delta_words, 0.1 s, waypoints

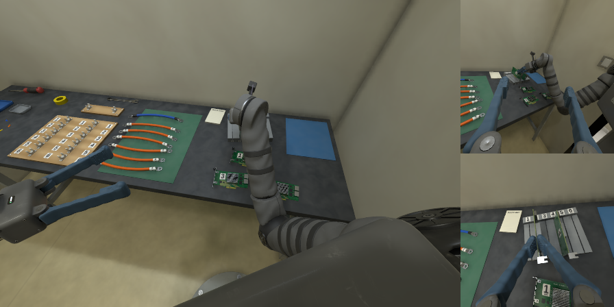R 42 470 566, -4 69 72, 100 5 1, 0. L -237 304 213, 78 7 62, 62 -17 -76, 124. Camera 572, 0 77 64, 100 0 0

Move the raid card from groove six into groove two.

R down 2 away 1 tipaway 0 L right 0
